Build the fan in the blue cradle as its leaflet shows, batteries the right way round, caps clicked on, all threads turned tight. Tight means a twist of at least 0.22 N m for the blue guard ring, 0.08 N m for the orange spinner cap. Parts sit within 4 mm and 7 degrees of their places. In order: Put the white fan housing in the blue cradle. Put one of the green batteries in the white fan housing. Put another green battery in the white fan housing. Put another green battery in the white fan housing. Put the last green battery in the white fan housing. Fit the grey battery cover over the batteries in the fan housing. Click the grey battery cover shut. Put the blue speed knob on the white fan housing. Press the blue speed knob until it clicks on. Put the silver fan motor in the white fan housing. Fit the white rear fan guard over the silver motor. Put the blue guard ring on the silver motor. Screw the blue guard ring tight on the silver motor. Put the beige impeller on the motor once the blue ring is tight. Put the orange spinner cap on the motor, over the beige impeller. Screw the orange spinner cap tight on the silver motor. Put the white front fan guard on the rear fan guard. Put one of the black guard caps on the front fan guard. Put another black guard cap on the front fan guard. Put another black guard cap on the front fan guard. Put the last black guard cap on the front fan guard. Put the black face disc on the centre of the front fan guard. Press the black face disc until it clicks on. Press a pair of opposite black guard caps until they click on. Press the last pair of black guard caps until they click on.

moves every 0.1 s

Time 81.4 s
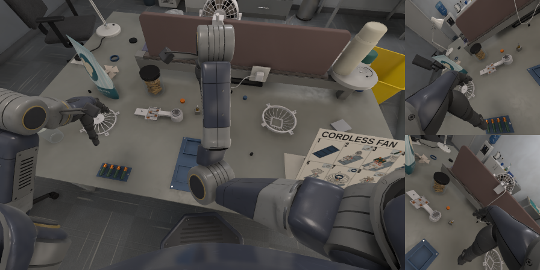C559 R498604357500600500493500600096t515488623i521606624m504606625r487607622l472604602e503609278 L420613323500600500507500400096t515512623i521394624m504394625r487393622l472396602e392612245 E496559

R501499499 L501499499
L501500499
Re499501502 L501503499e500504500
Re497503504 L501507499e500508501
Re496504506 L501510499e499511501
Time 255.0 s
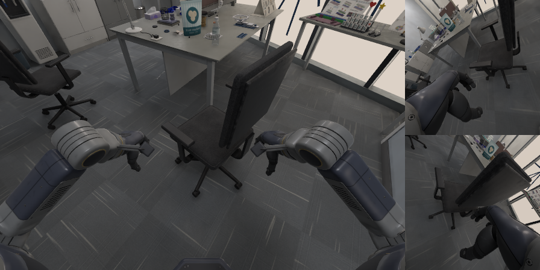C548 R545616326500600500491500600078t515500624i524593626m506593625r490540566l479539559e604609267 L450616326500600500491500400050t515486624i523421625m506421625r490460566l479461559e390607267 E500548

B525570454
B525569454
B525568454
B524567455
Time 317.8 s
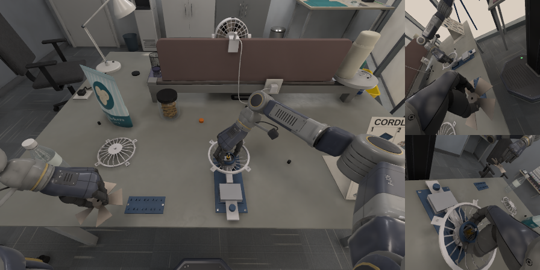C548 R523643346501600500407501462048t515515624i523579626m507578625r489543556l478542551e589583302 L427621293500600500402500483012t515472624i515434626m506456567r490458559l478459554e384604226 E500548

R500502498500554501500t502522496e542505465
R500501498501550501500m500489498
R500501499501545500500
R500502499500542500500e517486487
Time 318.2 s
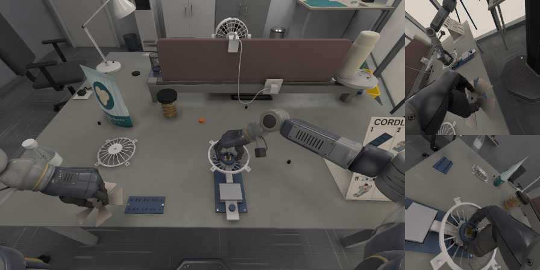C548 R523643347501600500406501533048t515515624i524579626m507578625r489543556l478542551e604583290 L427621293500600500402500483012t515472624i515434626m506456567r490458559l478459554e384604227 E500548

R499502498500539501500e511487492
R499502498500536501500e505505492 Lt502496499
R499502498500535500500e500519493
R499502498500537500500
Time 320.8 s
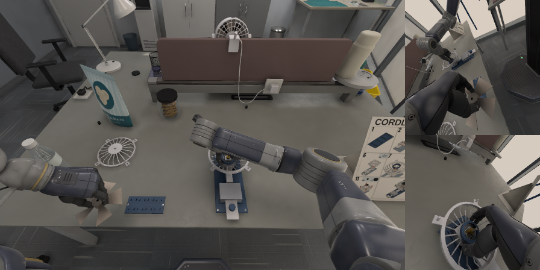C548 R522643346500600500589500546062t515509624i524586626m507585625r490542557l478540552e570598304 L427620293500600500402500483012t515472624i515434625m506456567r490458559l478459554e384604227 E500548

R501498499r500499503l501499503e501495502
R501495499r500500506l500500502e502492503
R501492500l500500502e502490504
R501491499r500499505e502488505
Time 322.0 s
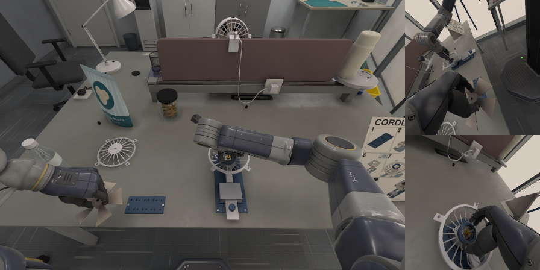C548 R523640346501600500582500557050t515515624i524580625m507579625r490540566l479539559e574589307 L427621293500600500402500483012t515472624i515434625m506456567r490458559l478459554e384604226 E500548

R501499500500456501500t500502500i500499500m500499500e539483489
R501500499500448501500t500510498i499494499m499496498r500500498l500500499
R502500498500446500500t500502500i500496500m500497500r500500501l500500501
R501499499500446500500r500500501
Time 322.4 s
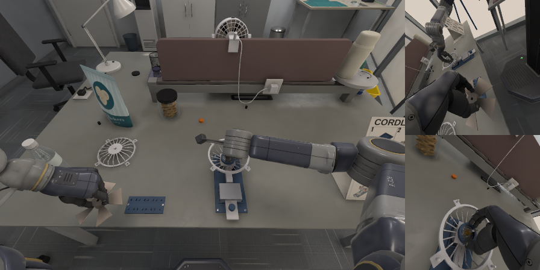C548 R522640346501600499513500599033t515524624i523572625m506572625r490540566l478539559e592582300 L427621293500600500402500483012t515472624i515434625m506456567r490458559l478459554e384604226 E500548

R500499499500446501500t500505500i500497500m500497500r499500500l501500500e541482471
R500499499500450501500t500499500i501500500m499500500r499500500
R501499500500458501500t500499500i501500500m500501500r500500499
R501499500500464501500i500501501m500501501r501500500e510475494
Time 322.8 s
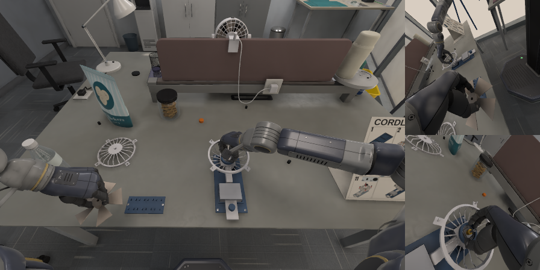C548 R522640346501600499445501584033t515523624i524571625m506572625r490540566l479539559e605574291 L427621293500600500402500483012t515472624i515434625m506456567r490458559l478459554e384604227 E500548

R501499500500467501500
R501499501500469501500i499500500
R501499501500470501500l500500501
R500499501500470501500e497516501
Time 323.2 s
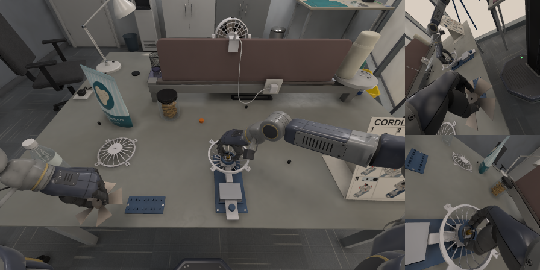C548 R523640346501600500414501550034t515522624i523571625m506572626r491540566l479539559e607569290 L427621293500600500402500483012t515472624i515434625m506456567r490458559l478459554e384604227 E500548

R500499500500466501500e493518505
R500500499500461501500
R500499499500458500500
R499500499500452500500e469511525
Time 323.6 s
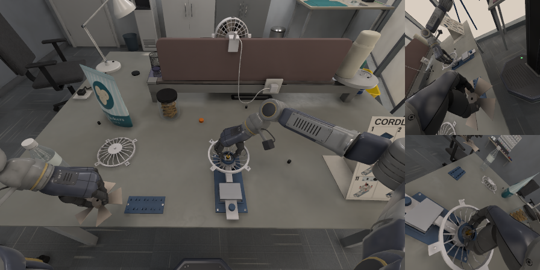C548 R522640346500600500400500502034t515522624i523571625m506572626r491540566l479539560e601577294 L427620293500600500402500483012t515472624i515434625m506456567r490458559l478459554e384604227 E500548

R500500499500448500500
R500500499500446500500e454497532
R500500499500445500500
R500499500500445499500e444489528
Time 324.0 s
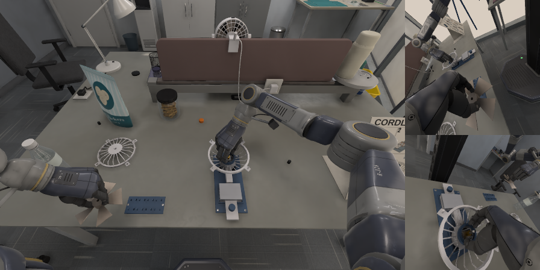C548 R522640346499600500437499423034t515522624i523571625m506572626r491540566l479539560e583578307 L427621293500600500402500483012t515472624i515434625m506456567r490458559l478459554e384604226 E500548

R500499499501448499500
R501499499501458499500
R502500500500470499500
R502503500500485499500
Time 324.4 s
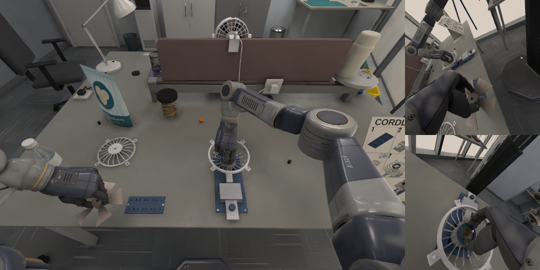C548 R522640346499600499487499401034t515522624i523571625m506572626r491540566l479539560e566575313 L427620293500600500402500483012t515472624i515434625m506456567r490458559l478459554e384604226 E500548

R501506499501498499500
R501506499501513499500e508501498
R502506500500527499500e520503494
R502506500500541500500e536509488
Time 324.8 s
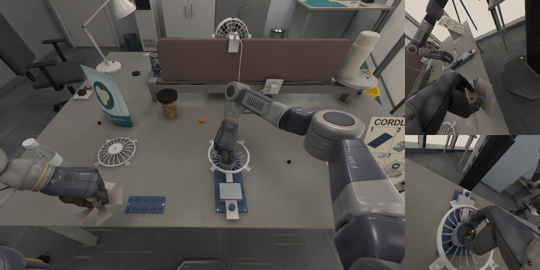C548 R522641347500600500462500408034t515522624i523571625m506571625r491540566l479539560e569575313 L427621293500600500402500483012t515472624i515434625m506456567r490458559l478459554e384604227 E500548

R502506500500551500500t500501501e549512480
R502506499500555500500e552512475
R502506499500556500500e551510470
R502507499500556500500e547507467
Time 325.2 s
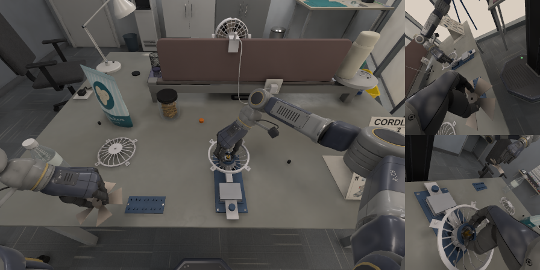C548 R522640347501600501407501464034t514522625i523571625m506571625r491540566l479539560e590578303 L427621293500600500402500483012t515472624i515434625m506456567r490458559l478459554e384604227 E500548

R502507499499555501500e541503467
R502506499499551501500t502500500e532494473
R502506498500548501500e521469486
R501506498500538501500e509451498
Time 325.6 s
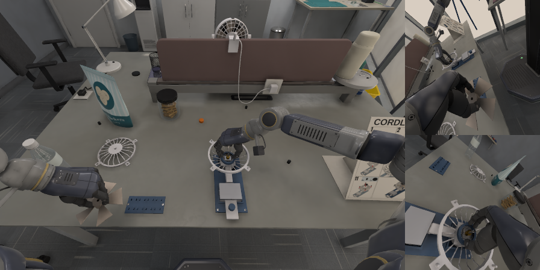C548 R522641347501600501406501535034t514522624i523571625m506571625r491540566l479539560e604571293 L427621293500600500402500483012t515472624i515434625m506456567r490458559l478459554e384604227 E500548

R502506497499526501500t502501500e497454505
R501506497499520501500e491462507
R501506497500518501500e488465507
R502506497500517501500t503501500e484468508
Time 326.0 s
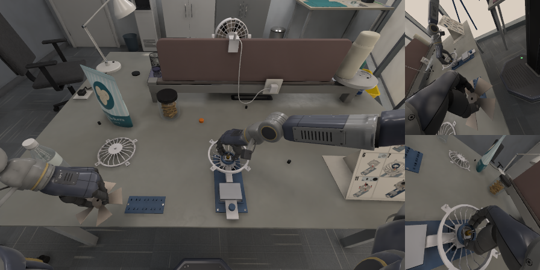C548 R522641347501600501419500558034t514522624i523571625m506571625r491540566l479539560e601552296 L427620293500600500402500483012t515472624i515434625m506456567r490458559l478459554e384604227 E500548

R502506496499517501500m501501501e483475508
R501507496499519501500e489488506
R500507495499522501500e502511502
R500507495499524501500e511530499
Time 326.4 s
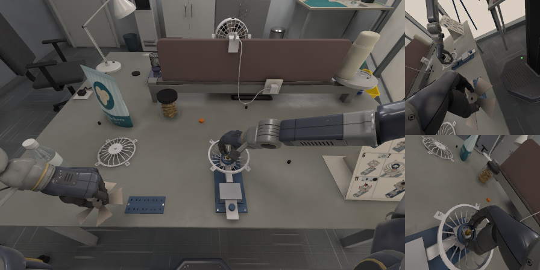C548 R523641347501600500442500581034t514523624i523572625m507572625r491540566l479539560e597546298 L427621293500600500402500483012t515472624i515434625m506456567r490458559l478459554e384604227 E500548

R500506496500525501500m500500501e509535500
R500506496500527501500e503532503
R499506497499537501500t503500501e492532511
R499506497499548501500e478532520
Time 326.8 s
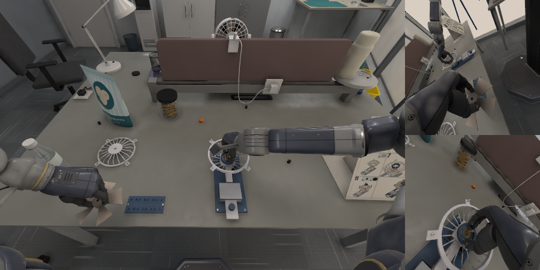C548 R523641347501600500487500599034t515523624i523572625m506571625r491540566l479539560e597558300 L427621293500600500402500483012t515472624i515434625m506456567r490458559l478459554e384604227 E500548

R499506497500553501500e467531524
R499506497500555501500e458527525
R498506498500555500500e454525523
R498506498501554500500e455526518
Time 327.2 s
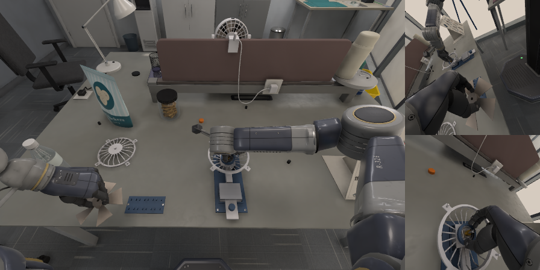C548 R523641347500600499563500578033t515523625i523572625m506571626r491540566l479539560e582568309 L427621293500600500402500483012t515472624i515434625m506456567r490458559l478459554e384604227 E500548

R498506497501545500500t503499500e465523511
R499506498500533500500t503499500e473515507
R499503498500518500500e487507503
R499499498t503498500
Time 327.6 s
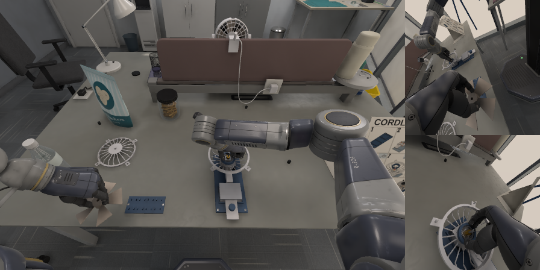C548 R523641347500600499588500547033t516523624i523572625m507572626r491540566l479539560e571574312 L427621293500600500402500483012t515472624i515434625m506456567r490458559l478459554e384604227 E500548

R500498499
R500498499t499499500m500499499
Rt498500500
hold
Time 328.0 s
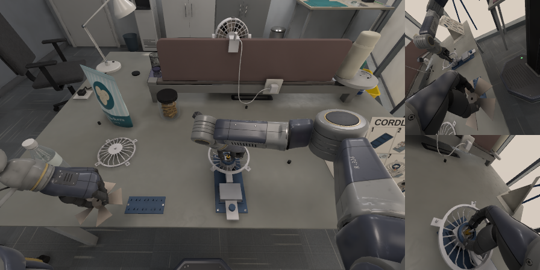C548 R522640346500600500589500546035t517522624i523572625m507571625r491540566l479539560e571574312 L427621293500600500402500483012t515472624i515434625m506456567r490458559l478459554e384604226 E500548

Rt498501500
R501500499500489500500
R501499499500476500500
R501499500500462501500e527485492
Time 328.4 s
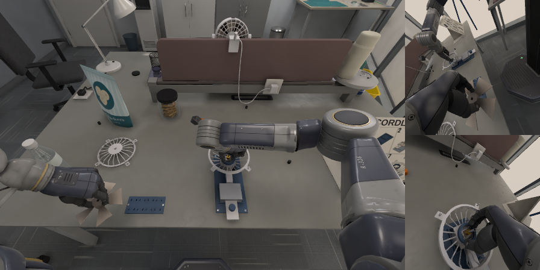C548 R522640346500600500574500567034t515523624i523571625m507571625r491540566l479539560e575573311 L427621293500600500402500483012t515472624i515434625m506456567r490458559l478459554e385604226 E500548

R501499500500452501500
R502500499500447500500e542479481
R501500498500446500500
R501500498500446501500e540480473
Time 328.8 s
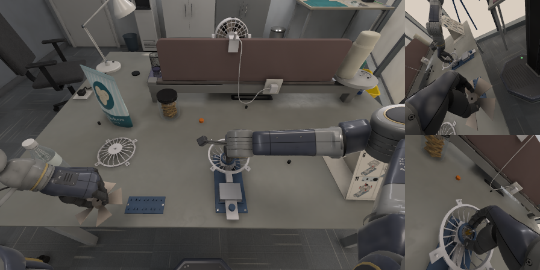C548 R522640346501600499515501599034t515523624i523571625m507571625r491540566l479539560e591564304 L427620293500600500402500483012t515472624i515434625m506456567r490458559l478459554e384604227 E500548

R501499499500447501500e532474475
R501499499500457501500
R501499500501469501500e507478491
R500499500500474501500
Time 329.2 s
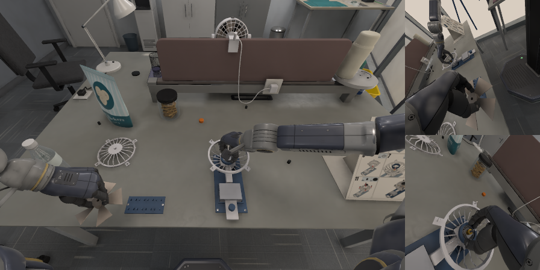C548 R522641346501600500448501585034t515523624i523571625m507571625r491540566l479539560e600554296 L427621293500600500402500483012t515472624i515434625m506456567r490458559l478459554e384604227 E500548

R500499500499476501500
R501499500500478501500
R501499501501480501500e504503497
R501499501501481500500
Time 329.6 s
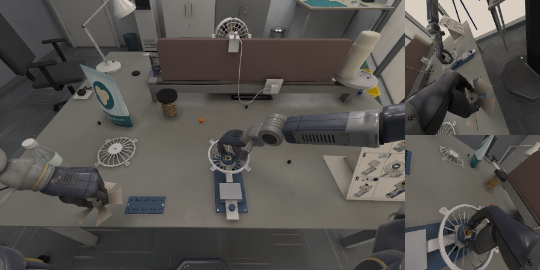C548 R523640346501600500426501567034t515523624i523571625m507571625r491540566l479539560e599547296 L427621293500600500402500483012t515472624i515434625m506456567r490458559l478459554e384604227 E500548

R500500499500481500500e520542490
R500500498500481501500
R501500498500480501500e510543492
R500500499500474500500e502550495
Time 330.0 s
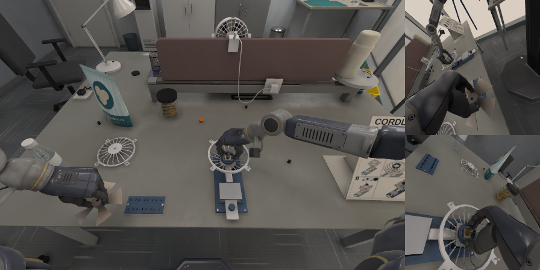C548 R522640346500600500408500539034t515523624i523571625m507571625r491540566l479539560e605563292 L427620293500600500402500483012t515472624i515434625m506456567r490458559l478459554e384604227 E500548

R500500499500463499500e490557501
R500500499500455499500
R501501499500450500500
R500500499500447500500e460500532
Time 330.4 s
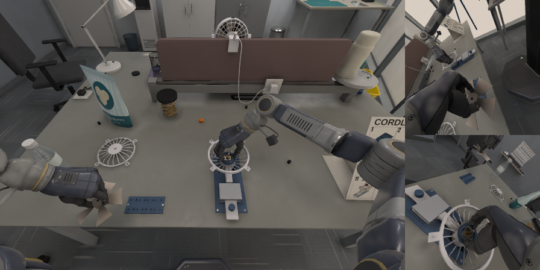C548 R522641346500600500404500472034t515523624i523571625m507571625r491540566l479539560e597581297 L427621293500600500402500483012t515472624i515434625m506456567r490458559l478459554e384604227 E500548

R500500499500446500500
R500499499500445499500e447488533
R500499499501445499500e446482529
R500499500501449499500
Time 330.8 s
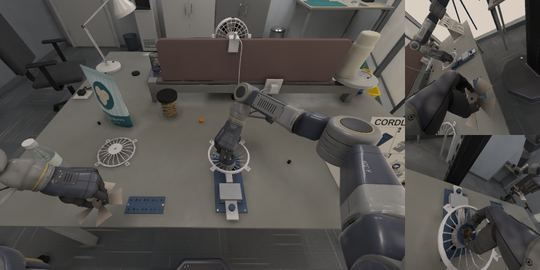C548 R522640346499600500455499411034t515523624i523571625m507571625r491540566l479539560e577577310 L427621293500600500402500483012t515472624i515434625m506456567r490458559l478459554e384604226 E500548

R501499500500459499500
R501500500500471499500
R501503500501486499500
R501506500501500499500t500499500
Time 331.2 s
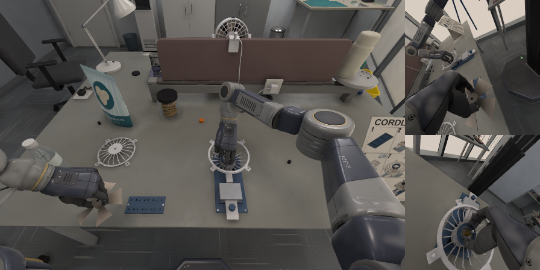C548 R522641346499600500487500401033t515523624i523571625m507571625r491540566l479539560e565575314 L427621293500600500402500483012t515472624i515434625m506456567r490458559l478459554e385604227 E500548

R501506500501514499500e508502498
R502506500500528499500e521505494
R503506500500542500500e538510487
R503506499500552500500e549515480
